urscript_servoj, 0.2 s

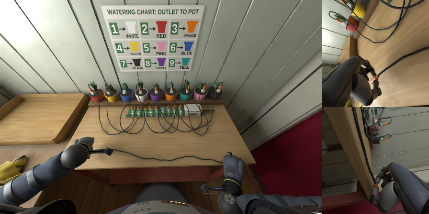R joints 9 65 -89 133 -52 -112 77, 281 -368 7, 30 -73 -62, 91 2 41, 2, tips 17 34 106, 18 58 108, 6 44 68, -10 41 60, -21 40 55. L joints -18 62 -15 142 6 -93 55, 325 366 29, -14 36 -92, -97 -25 4, 2, tips 18 -35 106, 19 -58 108, 7 -45 63, -11 -43 56, -22 -42 51. Torso joints 682. Base. Head 0 48. Camera 128 0 592, 67 0 -74, 0 -100 0
servoj([0.1633, 1.1392, -1.5464, 2.3157, -0.9091, -1.9517, 1.3508]) # right
rq_move(250) # right
set_thumb([0.017, 0.034, 0.106]) # right
set_index([0.018, 0.058, 0.108]) # right
set_middle([0.006, 0.044, 0.068]) # right
set_ring([-0.010, 0.041, 0.060]) # right
set_little([-0.021, 0.040, 0.055]) # right
servoj([-0.3204, 1.0746, -0.2648, 2.4739, 0.1069, -1.6282, 0.9528]) # left
rq_move(250) # left
set_thumb([0.018, -0.035, 0.106]) # left
set_index([0.019, -0.058, 0.108]) # left
set_middle([0.007, -0.045, 0.063]) # left
set_ring([-0.011, -0.043, 0.056]) # left
set_little([-0.022, -0.042, 0.051]) # left
set_torso([0.682])
set_base([0.000, 0.000, 0.0000])
set_head([-0.0016, 0.8374])

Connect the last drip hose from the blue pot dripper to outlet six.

servoj([0.1715, 1.1594, -1.4426, 2.3935, -0.7974, -1.8793, 1.2542]) # right
rq_move(255) # right
set_thumb([0.018, 0.043, 0.102]) # right
set_index([0.020, 0.050, 0.104]) # right
set_middle([0.006, 0.044, 0.065]) # right
set_ring([-0.010, 0.042, 0.058]) # right
set_little([-0.021, 0.041, 0.053]) # right
servoj([-0.2925, 1.1074, -0.1731, 2.4780, 0.2831, -1.6135, 0.9577]) # left
rq_move(255) # left
set_thumb([0.017, -0.039, 0.104]) # left
set_index([0.019, -0.054, 0.105]) # left
set_middle([0.007, -0.045, 0.062]) # left
set_ring([-0.011, -0.044, 0.055]) # left
set_little([-0.021, -0.041, 0.051]) # left
set_base([0.000, 0.000, -0.0005])
